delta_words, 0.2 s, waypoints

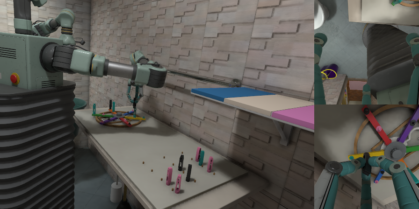R -100 292 1181, 0 100 -2, -80 2 60, 9, tips 0 -11 145, 11 6 146, -13 6 146. L -509 113 1235, 0 100 0, 93 0 -36, 142, tips 0 82 147, 71 -41 147, -71 -41 147. Base. Camera 1279, 3 25 97, 99 -10 0

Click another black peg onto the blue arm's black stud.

R left 28 up 7 away 70 tipaway 1 ccw 6 close 4t500515491i476489483m525489483 L right 0 tipaway 0 B500500500
